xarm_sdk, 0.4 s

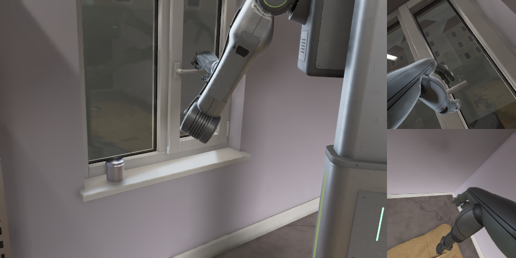R 688 -491 515, -1 0 -100, 100 0 -1, 114, tips 18 -13 147, 25 124 148, 5 125 149, -15 125 145, -33 123 122. L 628 533 445, 68 47 -55, -40 -39 -83, 54, tips 18 -20 148, 28 -92 149, 7 -92 149, -12 -48 79, -26 -47 71. Camera -957 330 635, 95 14 -28, 15 -99 4
right.set_servo_cartesian([688.0, -491.0, 514.9, -179.7, 0.1, 90.1])
right.set_gripper_position(850)
right.move_thumb(17.7, -12.6, 147.0)
right.move_index(25.1, 124.1, 148.4)
right.move_middle(4.7, 124.6, 149.1)
right.move_ring(-14.9, 125.1, 144.7)
right.move_little(-33.4, 123.0, 122.4)
left.set_servo_cartesian([628.0, 532.6, 444.8, -123.8, -4.2, -52.6])
left.set_gripper_position(401)
left.move_thumb(18.0, -20.2, 147.8)
left.move_index(28.2, -91.6, 148.8)
left.move_middle(7.3, -92.2, 148.8)
left.move_ring(-11.9, -47.9, 78.9)
left.move_little(-25.7, -46.8, 70.6)

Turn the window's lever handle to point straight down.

right.set_servo_cartesian([687.7, -491.3, 515.0, -179.7, 0.1, 90.1])
left.set_servo_cartesian([677.5, 555.5, 414.0, -122.4, -4.8, -52.9])
left.set_gripper_position(409)
left.move_thumb(18.2, -19.6, 147.8)
left.move_index(28.2, -92.1, 148.8)
left.move_middle(7.3, -92.8, 148.8)
left.move_ring(-12.6, -48.0, 78.6)
left.move_little(-25.5, -46.8, 70.6)
